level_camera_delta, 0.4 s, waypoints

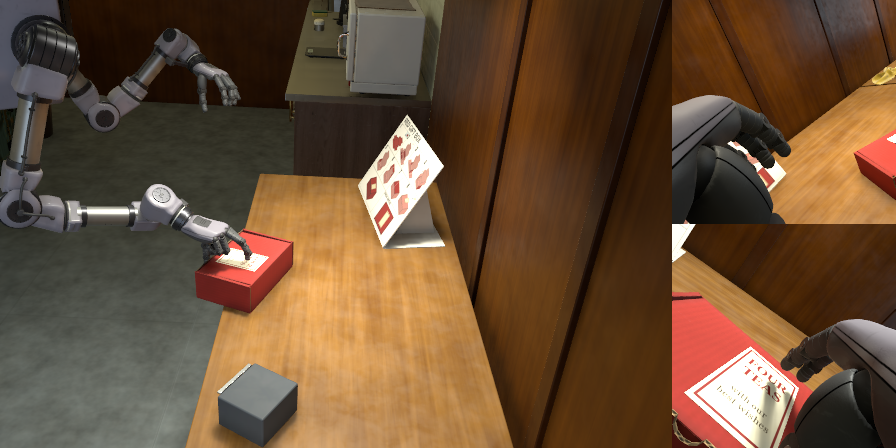R -234 892 1401, 37 93 -7, 91 -37 -18, 96, tips 15 -14 122, 26 106 124, 5 107 125, -11 40 66, -27 38 59. L -328 645 1863, 20 88 -43, -80 40 44, 78, tips 15 0 125, 25 -93 125, 5 -93 125, -15 -93 122, -38 -93 107. Base. Camera 1763, 2 49 87, 100 -5 0

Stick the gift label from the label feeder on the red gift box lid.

R526500499500491500496t500503501i500500500m500499500r500500500l500500500 L501500500500500500499t500500500m500500500r500500500l500500500 B500500501
